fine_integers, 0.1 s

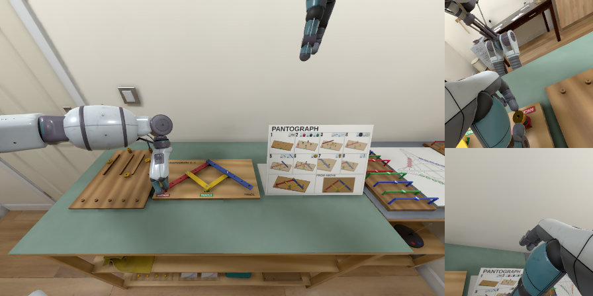R 689 -13 528, 0 0 -100, 99 -11 0, 119, tips 21 -14 152, 30 130 154, 6 130 155. L 485 395 46, 0 2 -100, 85 53 1, 15, tips 24 -33 132, 26 -82 135, 9 -55 80. Base. Camera 211 30 569, 72 27 -63, 35 -94 0
68922,-1349,52759,23401,20944,-48,11900,2132,-1362,15190,2994,12960,15360,576,13028,15451,48530,39466,4558,-15132,-27403,-255,1488,2426,-3306,13231,2623,-8172,13474,884,-5496,8004,0,0,0

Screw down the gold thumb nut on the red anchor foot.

68917,-1380,52790,23370,20964,-24,11900,2124,-1353,15192,2996,12954,15362,572,13022,15453,48648,39691,4658,-7945,-30377,-28,1494,2426,-3306,13331,2541,-8240,13473,884,-5522,8656,11,-10,3
